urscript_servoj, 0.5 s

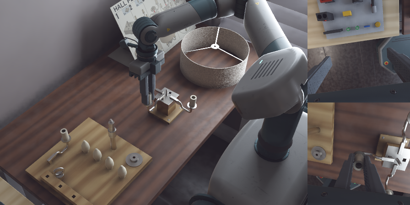R joints 102 46 -104 110 -77 80 61, 547 -223 150, -9 9 -99, 0 -100 -9, 21. L joints 8 116 8 118 121 -92 28, 387 489 358, 0 0 -100, 0 -100 0, 128. Torso joints 638. Base. Camera -60 542 1127, 42 -56 -71, -79 -61 0
servoj([1.7809, 0.8099, -1.8230, 1.9196, -1.3429, 1.3893, 1.0609]) # right
rq_move(213) # right
servoj([0.1432, 2.0277, 0.1448, 2.0515, 2.1088, -1.6055, 0.4927]) # left
rq_move(0) # left
set_torso([0.638])
set_base([0.000, 0.000, 0.0000])

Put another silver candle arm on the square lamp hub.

servoj([1.7980, 0.7766, -1.8829, 2.0206, -1.4883, 1.3567, 1.2088]) # right
rq_move(254) # right
servoj([0.1417, 2.0292, 0.1465, 2.0498, 2.1103, -1.6058, 0.4919]) # left
set_base([0.000, 0.000, -0.0001])
